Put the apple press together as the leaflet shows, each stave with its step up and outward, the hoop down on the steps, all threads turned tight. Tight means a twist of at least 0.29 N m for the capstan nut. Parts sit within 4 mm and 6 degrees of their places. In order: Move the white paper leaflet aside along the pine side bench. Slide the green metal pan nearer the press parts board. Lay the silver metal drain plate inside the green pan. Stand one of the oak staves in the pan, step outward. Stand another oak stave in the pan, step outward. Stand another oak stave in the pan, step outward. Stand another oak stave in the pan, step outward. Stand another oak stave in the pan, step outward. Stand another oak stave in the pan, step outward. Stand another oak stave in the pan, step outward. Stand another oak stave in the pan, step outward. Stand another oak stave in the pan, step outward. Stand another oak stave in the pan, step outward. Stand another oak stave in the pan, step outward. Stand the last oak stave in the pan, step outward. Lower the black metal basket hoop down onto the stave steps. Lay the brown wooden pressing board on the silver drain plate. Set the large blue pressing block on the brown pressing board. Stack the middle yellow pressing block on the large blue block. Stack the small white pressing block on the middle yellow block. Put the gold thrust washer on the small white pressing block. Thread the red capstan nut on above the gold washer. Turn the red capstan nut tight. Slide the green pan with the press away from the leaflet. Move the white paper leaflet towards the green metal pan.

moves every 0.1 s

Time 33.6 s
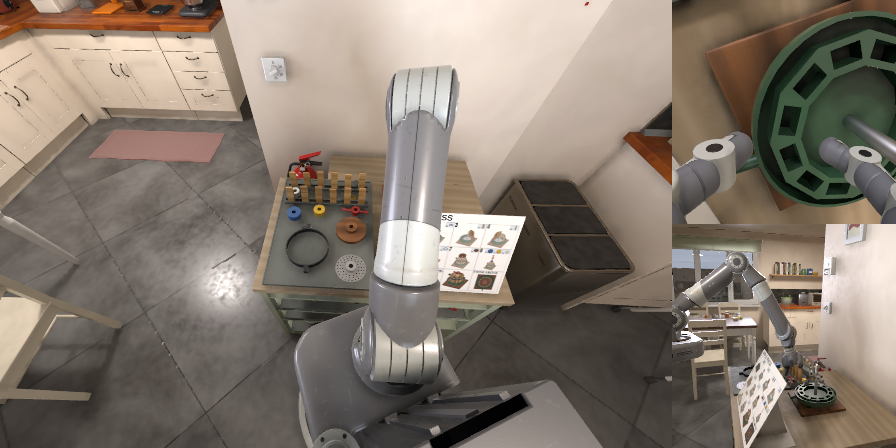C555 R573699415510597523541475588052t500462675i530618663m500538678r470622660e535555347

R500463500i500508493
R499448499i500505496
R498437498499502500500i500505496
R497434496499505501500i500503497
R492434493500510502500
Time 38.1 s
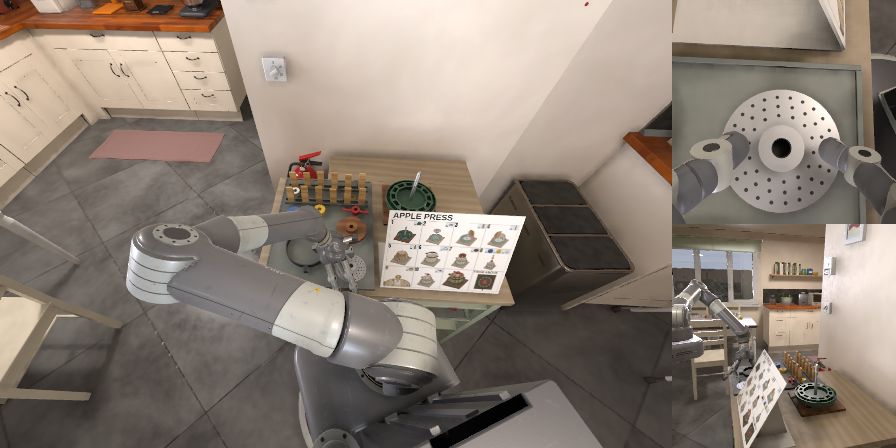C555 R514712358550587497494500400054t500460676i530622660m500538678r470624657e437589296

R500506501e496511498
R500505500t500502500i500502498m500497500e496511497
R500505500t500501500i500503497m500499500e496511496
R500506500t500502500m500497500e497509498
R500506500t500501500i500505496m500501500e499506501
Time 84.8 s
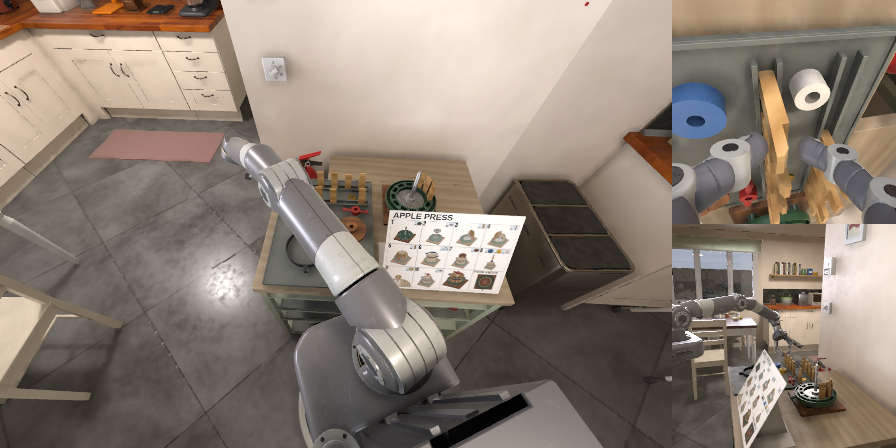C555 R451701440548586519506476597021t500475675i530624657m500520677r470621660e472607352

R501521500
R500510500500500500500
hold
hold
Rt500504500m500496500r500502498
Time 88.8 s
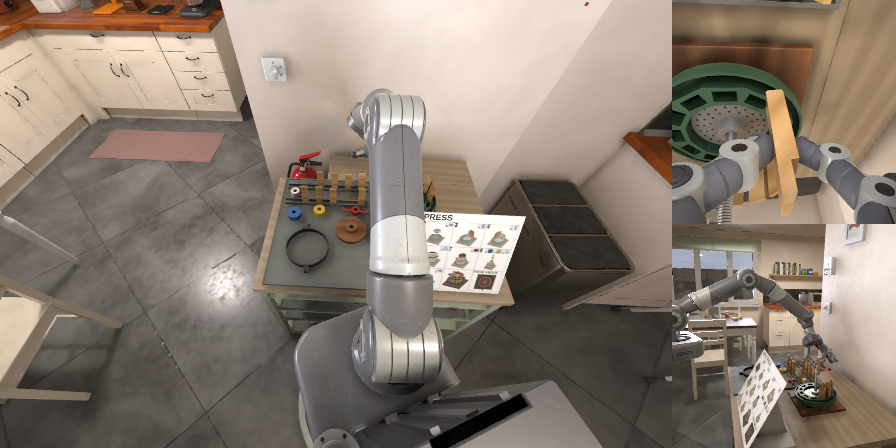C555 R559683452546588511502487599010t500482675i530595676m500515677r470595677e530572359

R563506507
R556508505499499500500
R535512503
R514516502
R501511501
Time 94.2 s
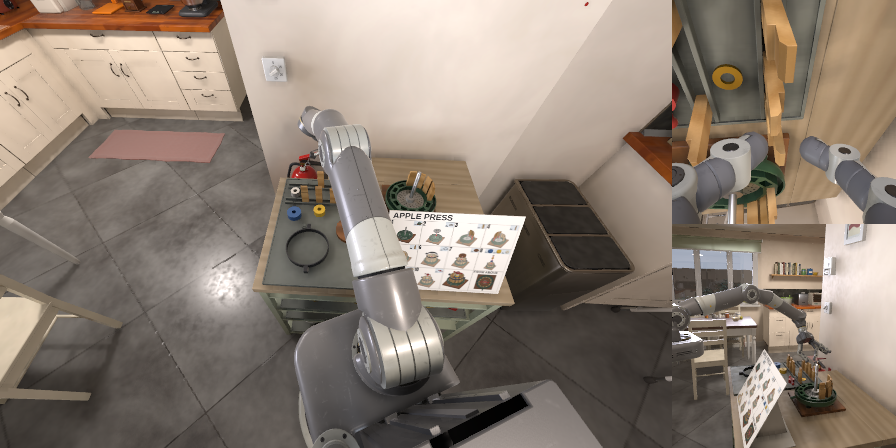C555 R514690459548587511505484599024t500475676i530625657m500523678r470625657e506591364

hold
R500508500
R500517500
R500528500
R500534500
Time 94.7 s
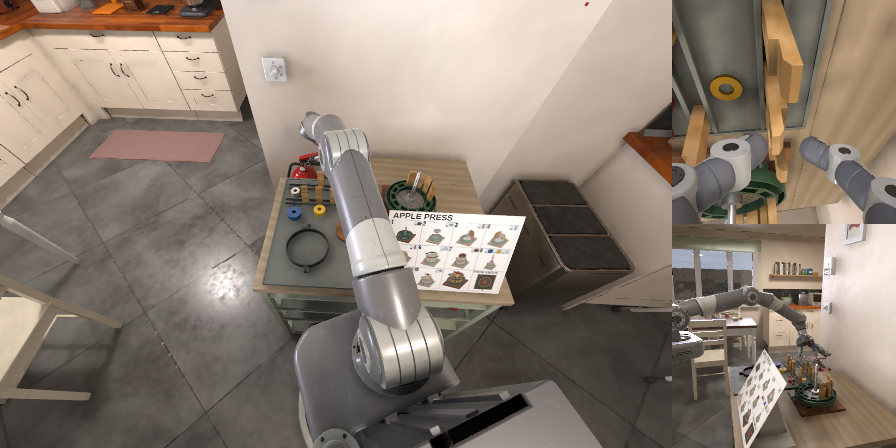C555 R514697459547587511506484599024t500475676i530625657m500523678r470625657e506595365

R500530500500500500500
R500520500
R500509500500500500500
R500503500
hold
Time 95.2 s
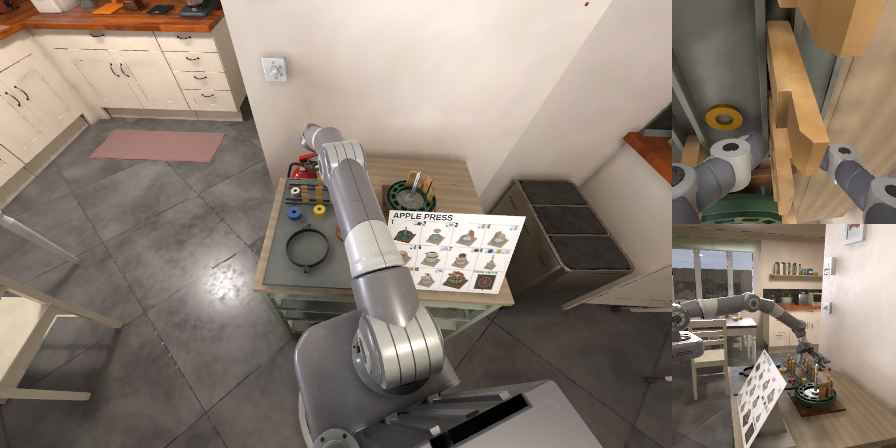C555 R514707459548587511506485599024t500475676i530625657m500523678r470625657e505603366

Rt500504500m500495500
Rt500505500
Rt500505500m500494500
Rt500505500m500494500
Rt500505500m500494500
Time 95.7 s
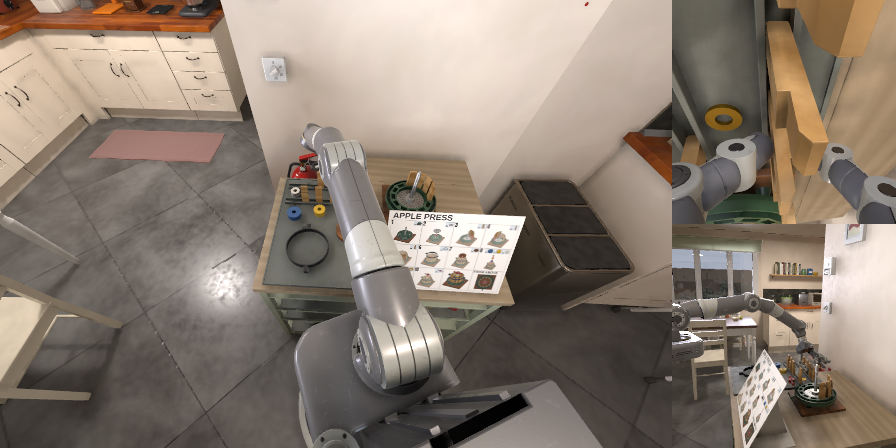C555 R514707459548587511506485599014t500480676i530625657m500517678r470625657e505603366

Rt500501499m500498499
Rt500507497i500497503m500488495r500497502
Rt500514494i500493506m500478489r500494505
Rt500519492i500493506m500472486r500493506
Ri500493506r500492506
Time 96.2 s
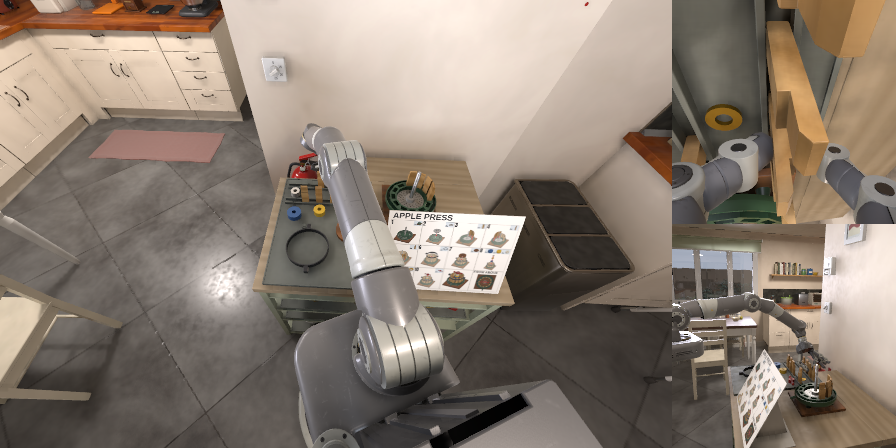C555 R514707459548587511506485599010t500481675i530620661m500515677r470620661e505603366

Ri500492506m500473487r500492506
Rt500518492i500492506r500492506
Ri500492506r500492505
R500499500i500492505r500492505
R500494500r500492505
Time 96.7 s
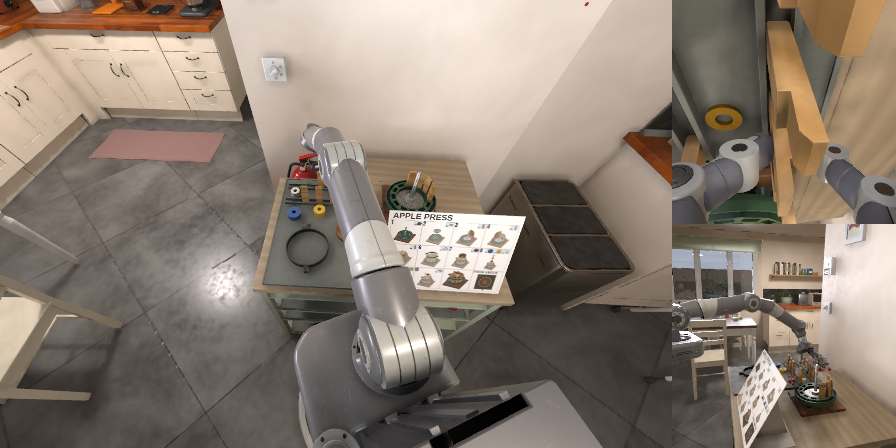C555 R514707459548587511506485599010t500482675i530609669m500515677r470608670e505603366

R500488500i500497502r500492505
R500482500i500496502r500492505
R500475499
R500462500
R502451499500499500500i500497501r500499500e506468494
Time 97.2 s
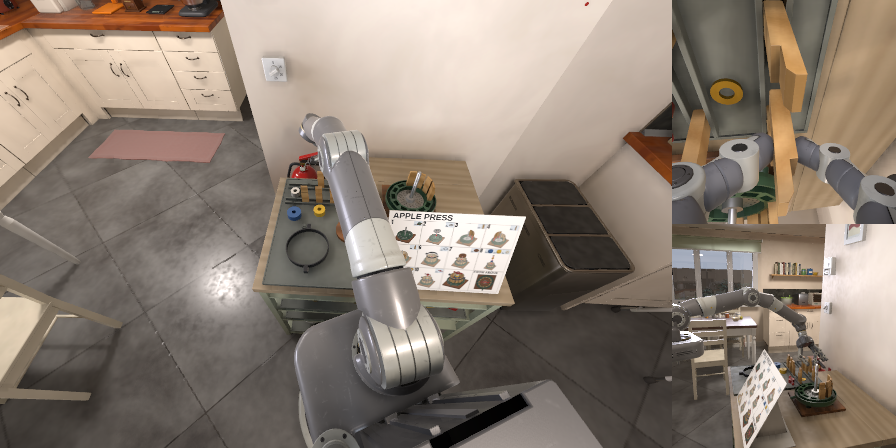C555 R514695459548587511506484599010t500482675i530602673m500515677r470598675e505593364

R515449498500496500500i500496502
R532457496499492500500
R547478493498488500500i500496502r500498500
R557498492498485500500
R562509492499483500500r500497501
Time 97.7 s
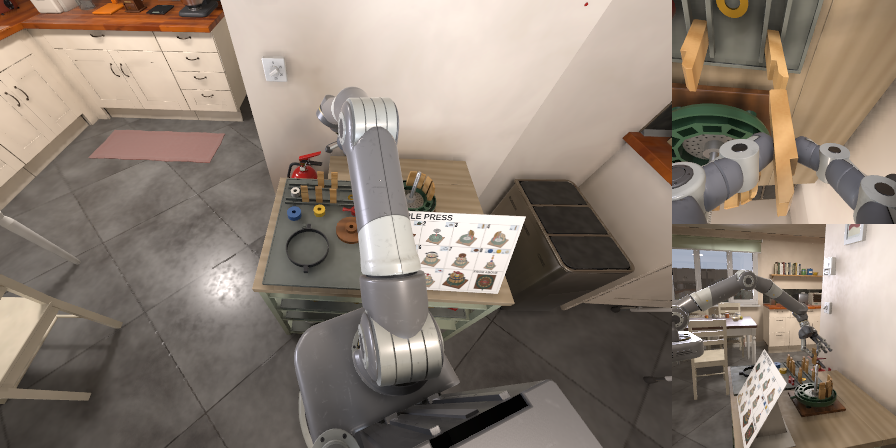C555 R533678457545587518487486598010t500482675i530597676m500515677r470596676e519571358

R563511492499483500500
R562511491499483500500i500498501
R560511491499483500500e543489491
R554512492499485500500e540495493
R545514494499488500500e533500495
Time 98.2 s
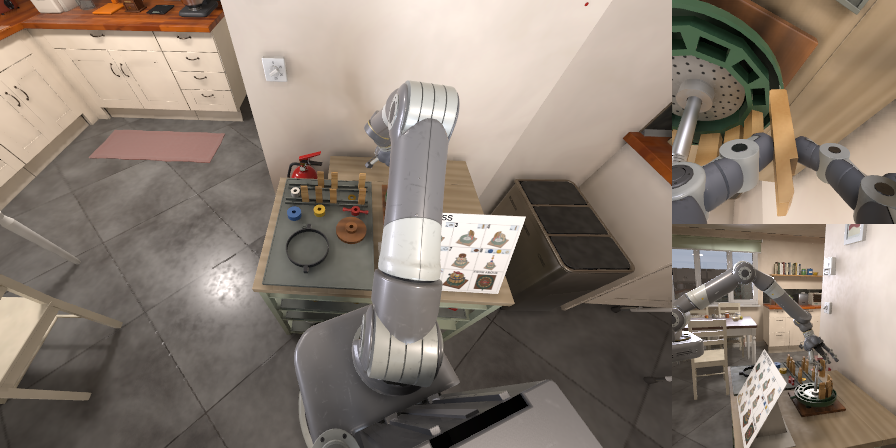C555 R566684453537588530457488589009t500482675i530595676m500515677r470595676e540564353

R526515497500493500500
R510515498
R501509500
R500502500500500499500
hold
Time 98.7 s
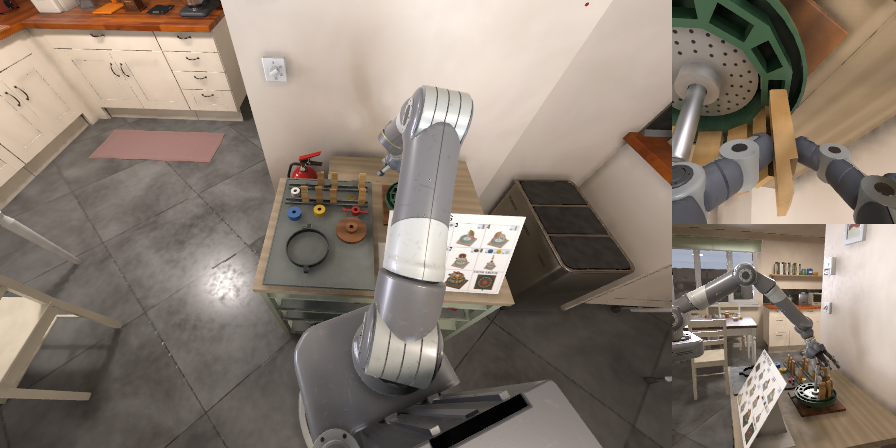C555 R573690452536588532451488586009t500482675i530595677m500515677r470594676e545566354

hold
R499500501
R499502500500502501500
R500504500501503501500
R500505500501503501500
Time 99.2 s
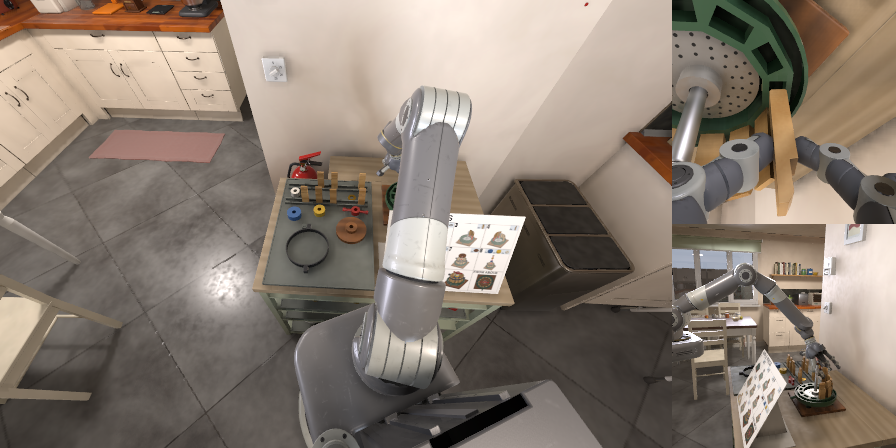C555 R573691452536588532453488588009t500482675i530595677m500515677r470594676e545567354

R499505500
R499505500500501500500
R500506499
R500506499
R500505500
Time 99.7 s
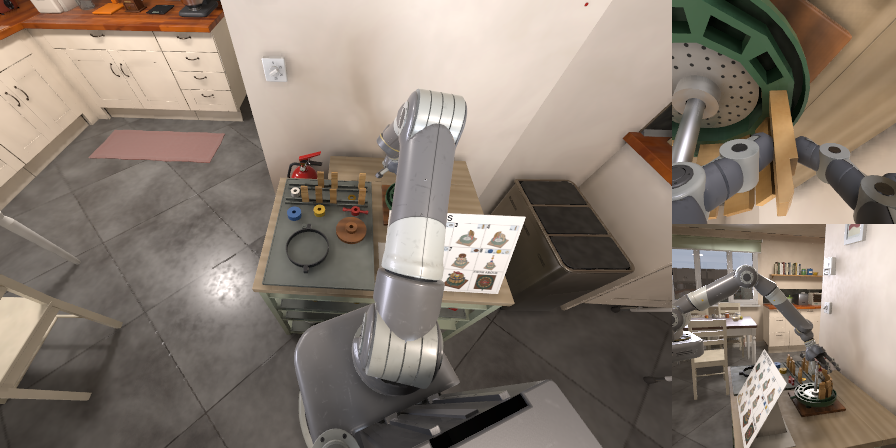C555 R573694452536588531455487588009t500482675i530595677m500515677r470594676e544569356

R500505500
R500505500
R501505500
R501505500
R500505500
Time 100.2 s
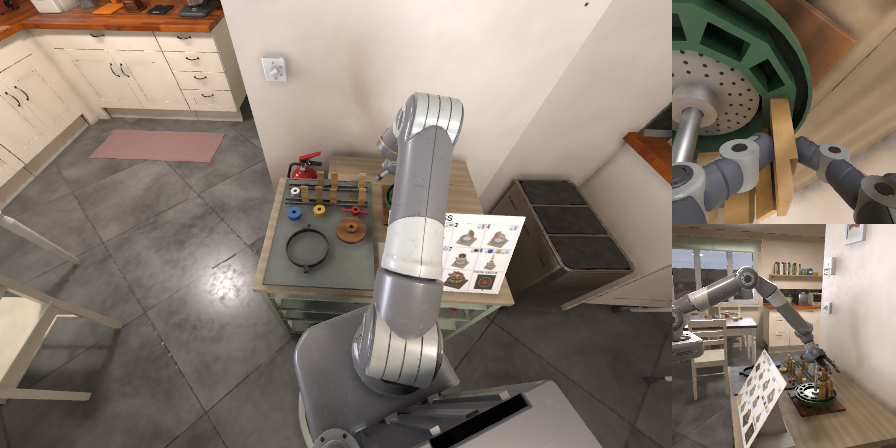C555 R573697452536588531455487588009t500482675i530595677m500515677r470594676e544570357

R499504500
hold
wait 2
R500500500t500509496m500486494
Rt500500501m500499500
Rt500498500m500501500
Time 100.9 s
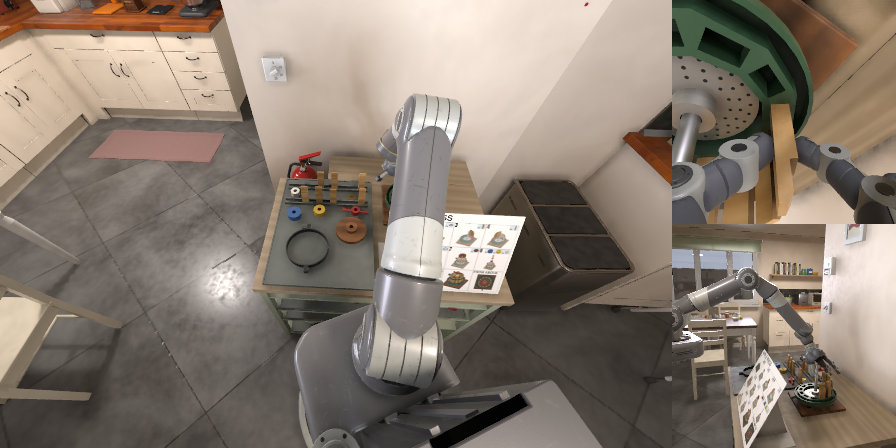C555 R573699452536588531455487588012t500481676i530595677m500516678r470594676e544571357

Rt500497500m500502500
Rt500497499m500503499
Rt500497499
Rm500503500
Rt500499500i500513493m500503500r500514493
R500495500t500499501i500520488m500503501r500517491
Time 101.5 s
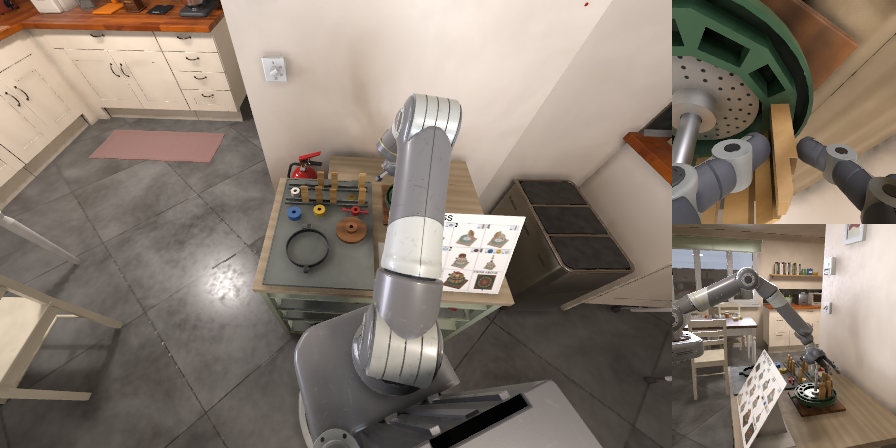C555 R573698452536588531455487588020t500477675i530601674m500520677r470601673e544571357

R500487500i500522486r500517490
R498472500i500516489r500516489
R495456500499501501500i500512491r500514490
R482454502498504503500i500507494r500511491
R460466505496508507500r500506495
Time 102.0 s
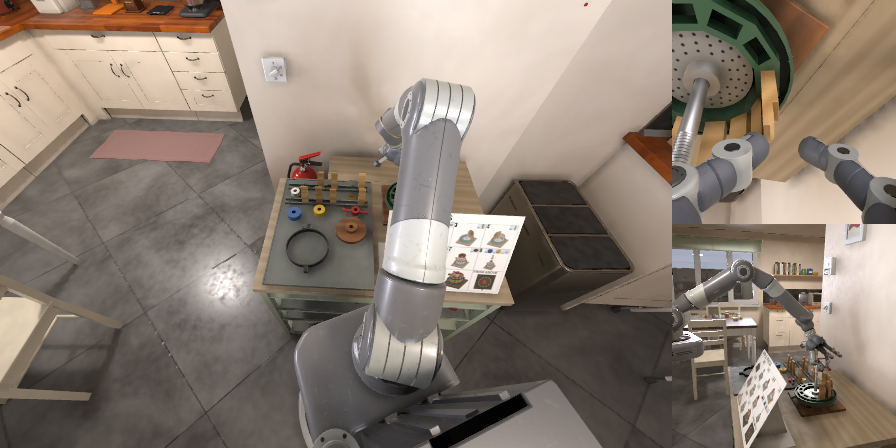C555 R567680453534590528459487590022t500476676i530623659m500522678r470622659e543562352

R443485508494510510500t500499500i500501499m500501500
R436502509494511511500i500504496e486519514
R435513508494512511500e484526518
R436515508495513511500e482528518
R435515509496512512500t500499500m500501500
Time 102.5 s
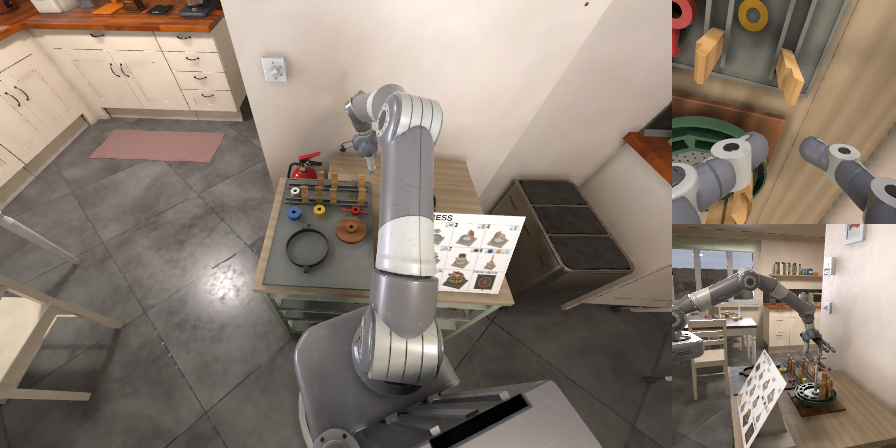C555 R532683456519597513483491598024t500475676i530622660m500523678r470625657e535572359

R436515508497512512500i500505496
R439514507498512512500
R444513506499511511500i500503497
R456510505499508509500
R470507504500505506500
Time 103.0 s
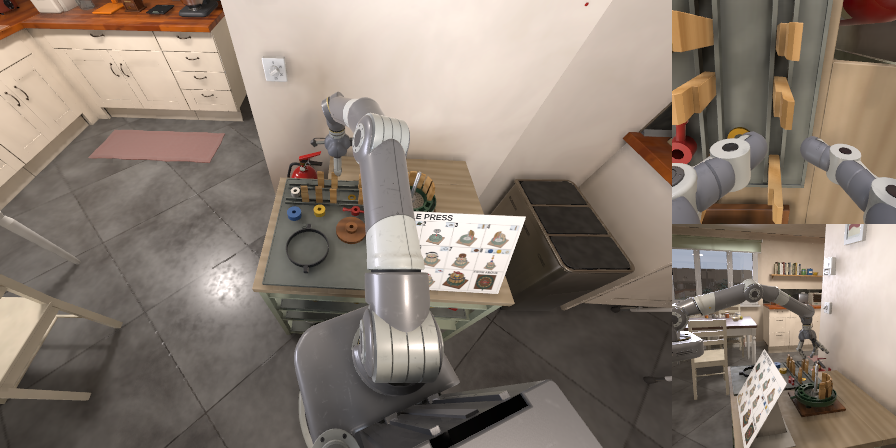C555 R503689460503600507504493600025t500475676i530625656m500523678r470625657e525586365

R485504502500503504500
R495501501
hold
hold
R500508500
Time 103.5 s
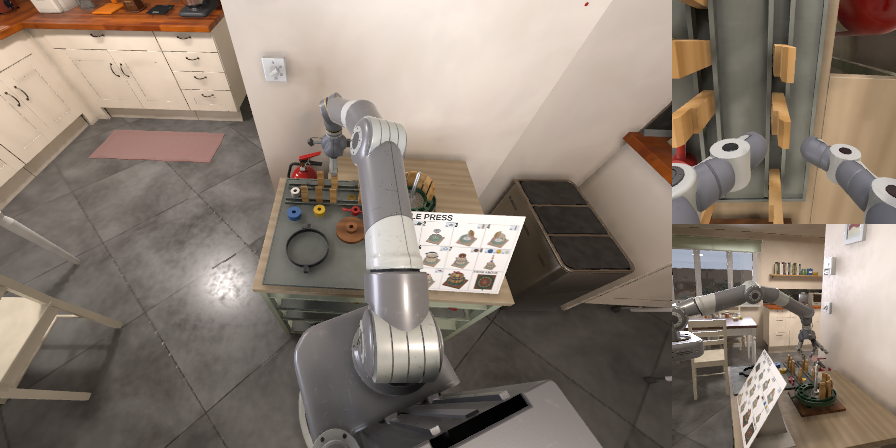C555 R500690460500600507506493600025t500475676i530625656m500523678r470625657e524588366

R500517500t500501500m500499500
R500528500
R500533500
R500529499
R500520500
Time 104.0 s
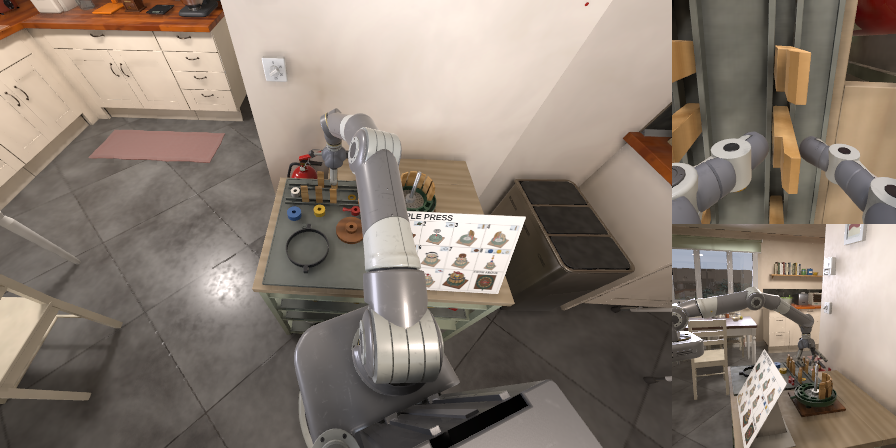C555 R500705460500600506506494600024t500475676i530625656m500523678r470624657e523596368

R500510500
hold
hold
Rt500505500m500495500
hold
Rt500505500m500495500
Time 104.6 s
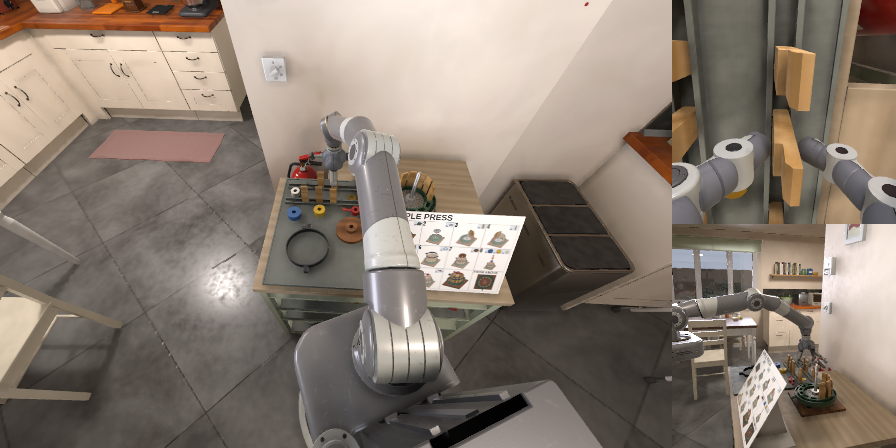C555 R500707460500600507506493600018t500478676i530625656m500520678r470624657e523598368

Rt500505500m500494500
Rt500505500m500495500
Rt500503499i500499501m500495498
Rt500510496i500494505m500485493r500496503
Rt500516492i500493506m500475487r500493506
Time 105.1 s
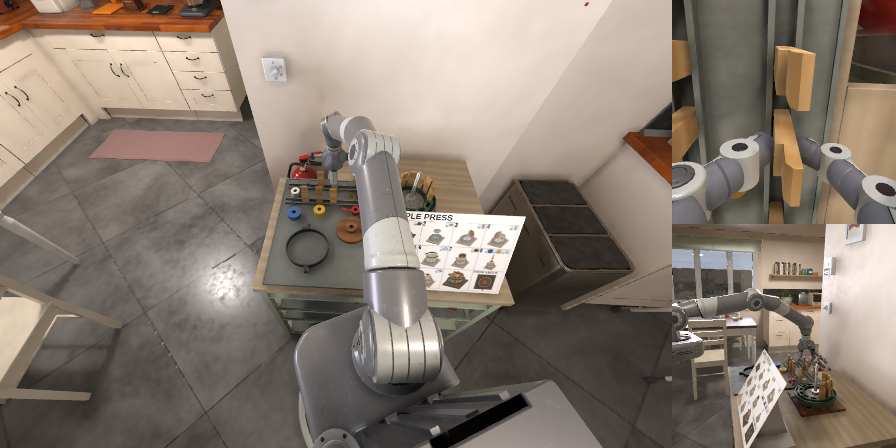C555 R500707460500600507506493600011t500482676i530622659m500516678r470622659e523598368

Rt500518491i500493506m500472486r500493506
Rt500519491i500492506m500472486r500492506
Rt500518492i500492506r500492506
Ri500492506r500492506
Ri500492505r500492505
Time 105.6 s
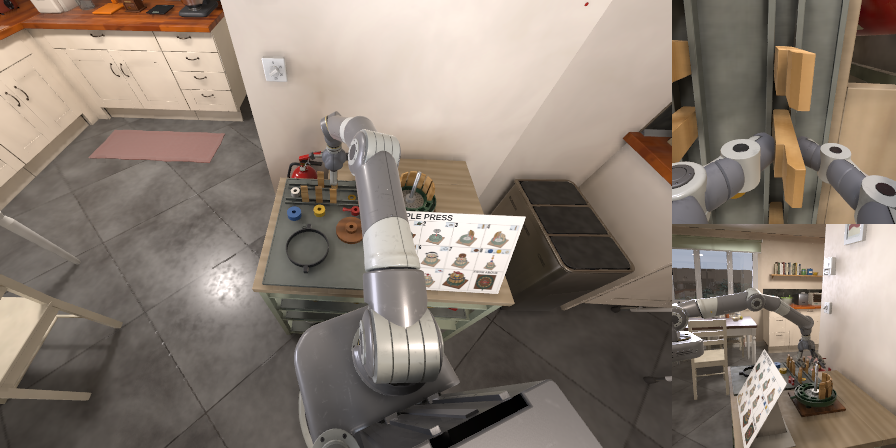C555 R500707460500600507506493600009t500483675i530611668m500516678r470611668e523598368

R500499500i500492505r500492505
R500494500i500492505r500493505
R500487500i500492505r500492504
R501478500i500493504r500495503
R504469498500502500500r500500499e507479495
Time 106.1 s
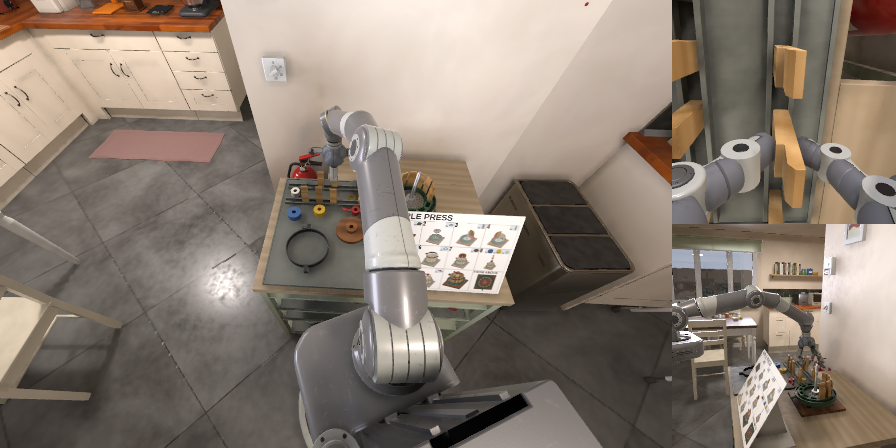C555 R500700460500600507506493600009t500483675i530600675m500516678r470600674e523594367

R517462491500508500500r500498501
R532458484500515500500
R542456478500519500500
R547457476500522500500
R550460475499523500500i500498500r500498500
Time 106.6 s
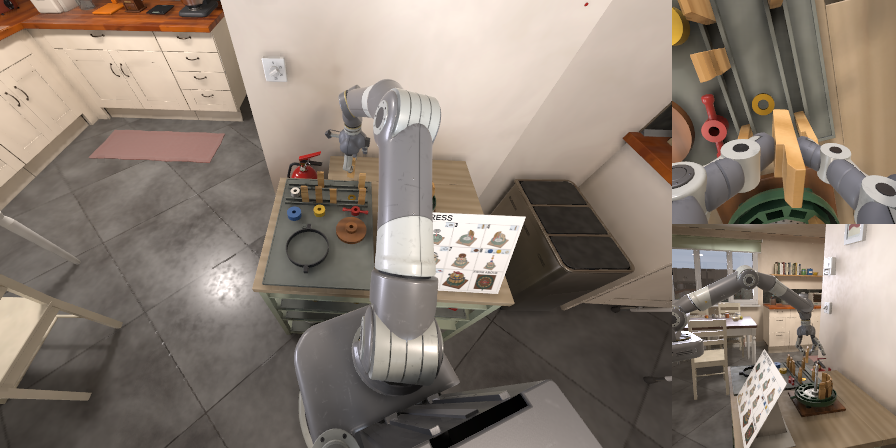C555 R520677450503600508537492592009t500483675i530598675m500516678r470598675e533570358

R552463473499524500500
R555467472499525500500
R557472471499526500500i500498501r500498501
R559481471499528500500
R559492471499528500500e518484481
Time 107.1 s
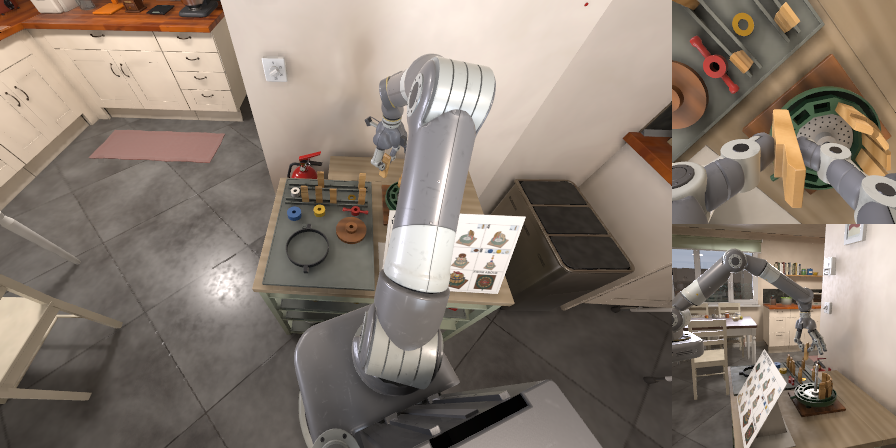C555 R551662434506600506577492563009t500483675i530595676m500516678r470595676e543551343

R551515475499524500500e518496491
R540539480499518500500
R523554489499510500500
R508556496500504500500
R501543499500501499500
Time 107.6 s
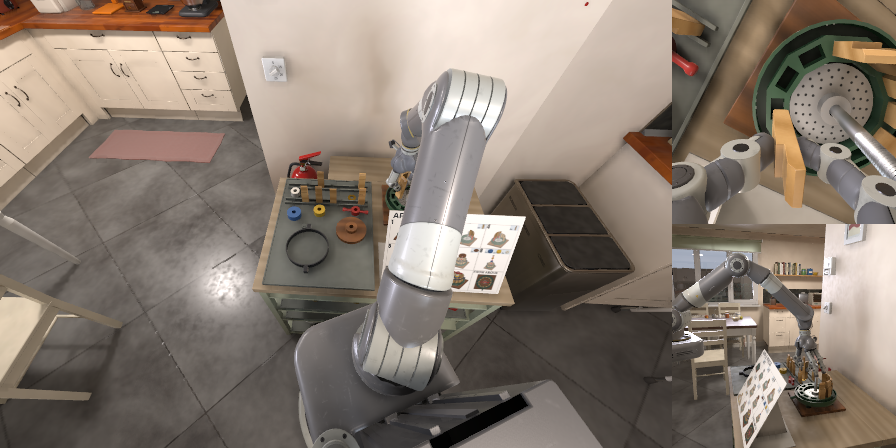C555 R565685427506600503590493544009t500483675i530595676m500516678r470595676e550556345

R499527499
R499512500
hold
hold
hold
R499501500
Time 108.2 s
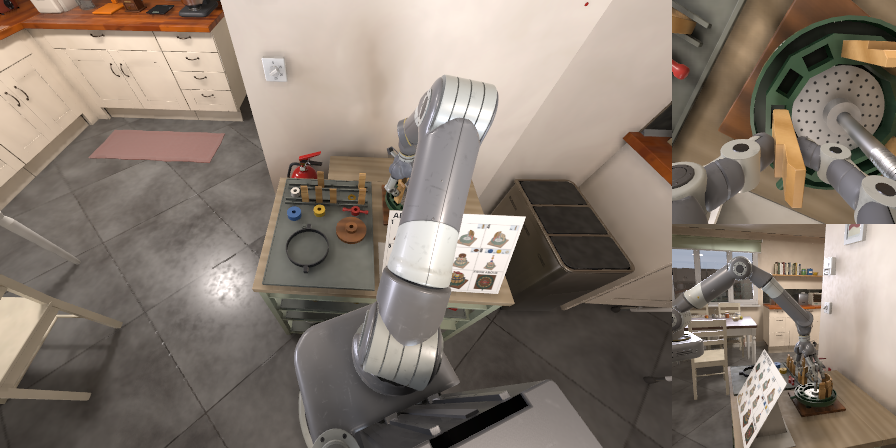C555 R565690427507600503590492544009t500483675i530595676m500516678r470595676e550560348

R499502500
R499504500
R500505500
R500505499
R500505499
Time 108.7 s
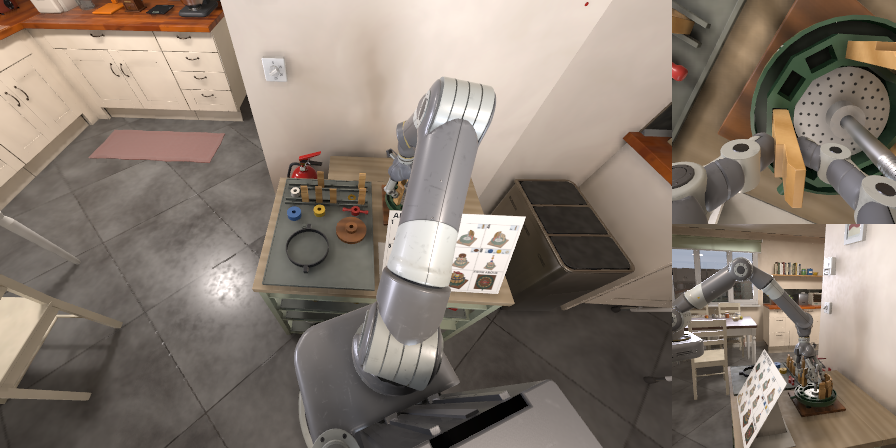C555 R565693427507600503590492544009t500483675i530595676m500516678r470595676e550561349

R500505500
R500505500
R500505500
R500506500
R500506500
